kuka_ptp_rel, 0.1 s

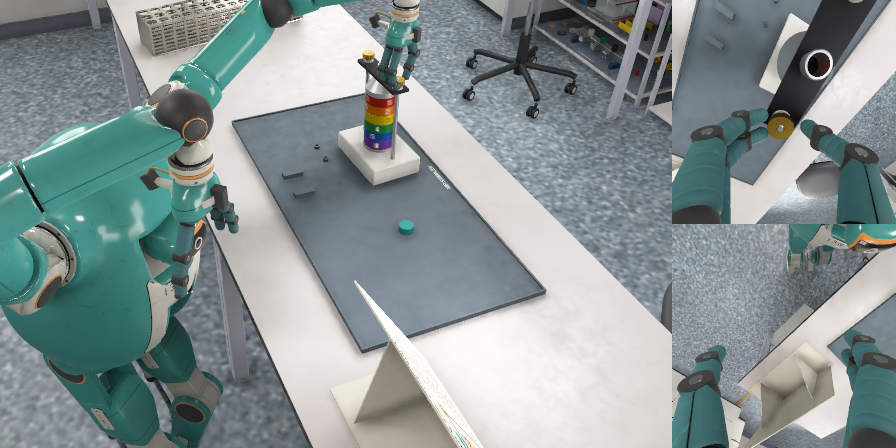R joints -12 146 62 97 -36 100 141, 319 -192 367, 0 0 -100, 1 100 0, 126, tips 0 -75 146, 12 74 147, -12 74 147. L joints 131 96 -107 69 -72 106 67, 416 559 277, 0 0 -100, 34 94 0, 35, tips 0 27 145, 12 -25 146, -12 -25 146. Torso joints 473. Base. Camera 750 -881 1108, -24 72 -65, 95 32 1

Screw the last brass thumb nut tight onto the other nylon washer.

L: PTP_REL {A1 -0.15, A2 0.13, A3 0.33, A4 0.15, A5 -0.12, A6 0.11, A7 12.85}
L: GRIP(35.6)
